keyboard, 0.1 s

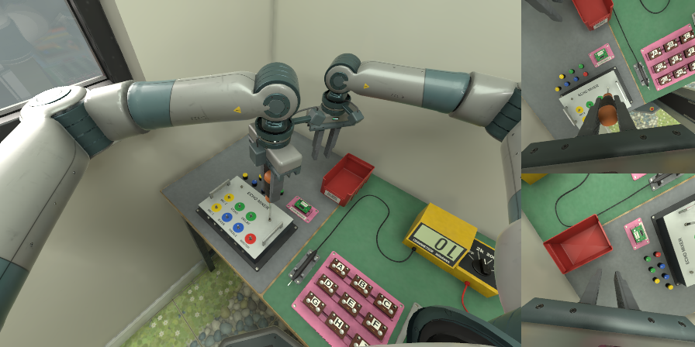R 190 509 523, 0 100 1, -98 0 -20, 30. L 24 448 333, 0 100 0, 46 0 -89, 29. Base. Head -12 49. Camera 633, 0 75 66, 100 0 0

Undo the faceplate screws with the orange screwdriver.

L> d1 q12 x29
